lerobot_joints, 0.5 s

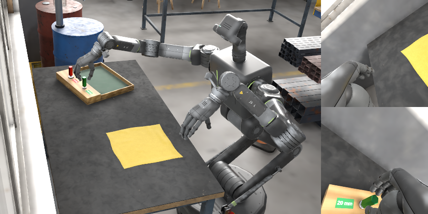R joints 94 50 -59 69 -122 75 -155, 689 -420 103, 4 -2 -100, 98 -20 4, 30, tips 15 25 124, 22 69 126, 4 70 126, -12 69 122, -28 69 110. L joints 108 65 -58 109 79 -97 39, 505 322 222, 0 0 -100, -100 0 0, 96, tips 15 12 123, 21 -106 124, 4 -106 125, -13 -107 122, -28 -104 102. Torso joints 150. Base. Camera 1255 1313 1074, -43 -73 -53, -88 47 8
{"right_j1.pos": 93.6, "right_j2.pos": 50.2, "right_j3.pos": -58.5, "right_j4.pos": 69.2, "right_j5.pos": -122.2, "right_j6.pos": 75.1, "right_j7.pos": -154.6, "right_grip.pos": 31, "right_thumb_x.pos": 14.7, "right_thumb_y.pos": 24.9, "right_thumb_z.pos": 124.3, "right_index_x.pos": 21.5, "right_index_y.pos": 69.0, "right_index_z.pos": 125.7, "right_middle_x.pos": 3.7, "right_middle_y.pos": 70.3, "right_middle_z.pos": 125.6, "right_ring_x.pos": -12.5, "right_ring_y.pos": 68.5, "right_ring_z.pos": 122.0, "right_little_x.pos": -27.6, "right_little_y.pos": 69.5, "right_little_z.pos": 109.5, "left_j1.pos": 108.4, "left_j2.pos": 65.0, "left_j3.pos": -58.0, "left_j4.pos": 108.6, "left_j5.pos": 79.1, "left_j6.pos": -97.2, "left_j7.pos": 39.4, "left_grip.pos": 100, "left_thumb_x.pos": 15.1, "left_thumb_y.pos": 12.0, "left_thumb_z.pos": 123.1, "left_index_x.pos": 21.1, "left_index_y.pos": -105.7, "left_index_z.pos": 124.2, "left_middle_x.pos": 4.0, "left_middle_y.pos": -106.2, "left_middle_z.pos": 125.3, "left_ring_x.pos": -12.5, "left_ring_y.pos": -106.9, "left_ring_z.pos": 121.5, "left_little_x.pos": -28.1, "left_little_y.pos": -104.4, "left_little_z.pos": 102.2, "t1.pos": 150.5, "forward.pos": 0.0, "left.pos": 0.0, "turn_left.pos": 0.0}

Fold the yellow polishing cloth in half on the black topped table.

{"right_j1.pos": 96.6, "right_j2.pos": 48.6, "right_j3.pos": -58.9, "right_j4.pos": 83.3, "right_j5.pos": -121.8, "right_j6.pos": 85.2, "right_j7.pos": -144.0, "right_grip.pos": 61, "right_thumb_x.pos": 14.7, "right_thumb_y.pos": 9.8, "right_thumb_z.pos": 124.4, "right_index_x.pos": 21.3, "right_index_y.pos": 83.1, "right_index_z.pos": 125.7, "right_middle_x.pos": 3.7, "right_middle_y.pos": 83.2, "right_middle_z.pos": 125.6, "right_ring_x.pos": -12.5, "right_ring_y.pos": 83.7, "right_ring_z.pos": 122.0, "right_little_x.pos": -27.7, "right_little_y.pos": 85.4, "right_little_z.pos": 109.7, "left_j1.pos": 108.4, "left_j2.pos": 65.0, "left_j3.pos": -58.0, "left_j4.pos": 108.6, "left_j5.pos": 79.1, "left_j6.pos": -97.2, "left_j7.pos": 39.4, "left_grip.pos": 100, "left_thumb_x.pos": 15.1, "left_thumb_y.pos": 12.0, "left_thumb_z.pos": 123.1, "left_index_x.pos": 21.1, "left_index_y.pos": -105.7, "left_index_z.pos": 124.2, "left_middle_x.pos": 4.0, "left_middle_y.pos": -106.2, "left_middle_z.pos": 125.3, "left_ring_x.pos": -12.5, "left_ring_y.pos": -106.9, "left_ring_z.pos": 121.5, "left_little_x.pos": -28.1, "left_little_y.pos": -104.4, "left_little_z.pos": 102.2, "t1.pos": 150.5, "forward.pos": -0.1, "left.pos": 0.1, "turn_left.pos": 0.0}
